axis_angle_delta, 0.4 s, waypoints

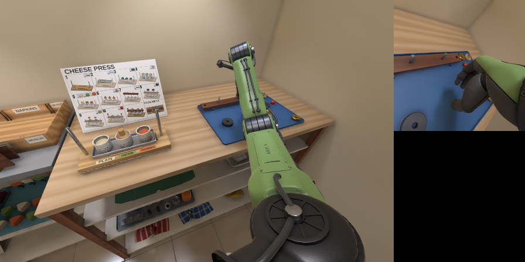R 506 -629 1007, -13 0 -99, 32 -95 -4, 34, tips 15 22 124, 24 71 125, 7 71 125, -10 40 66. Base. Head -38 41. Camera 117 -52 1352, 59 -46 -66, -61 -79 0

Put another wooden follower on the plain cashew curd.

position: -6.0 -9.9 -2.1; rotation: -0.08 -0.23 -0.97 17.3; gripper: 3.4; thumb: 0.0 0.0 0.0; index: 0.0 0.0 0.0; ring: 0.0 0.0 0.0
base: 0.0 0.0 0.0
head: 0.1 0.1
